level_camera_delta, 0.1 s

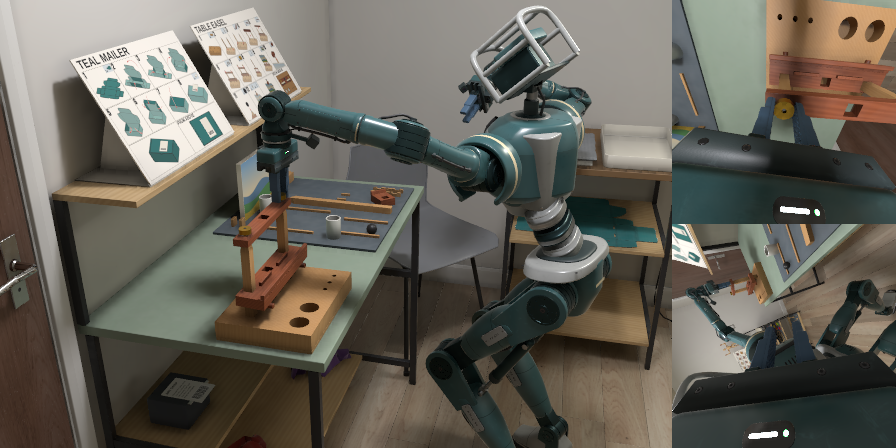R 379 557 2117, -54 50 -67, 30 87 40, 24. L -145 583 1544, -1 100 1, -43 1 -90, 26. Base. Camera 835, -1 39 92, 100 3 0

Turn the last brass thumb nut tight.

R500500500 L500500500500544500475
